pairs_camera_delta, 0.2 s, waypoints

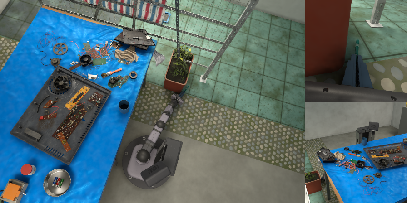R 322 -92 2336, 51 -49 71, 79 59 -16, 4. Camera 2151, 7 -34 -94

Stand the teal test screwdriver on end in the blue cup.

position x=-2 y=+3 z=-2 rotation rx=-0.5 ry=-0.2 rz=+0.0 grip=+1
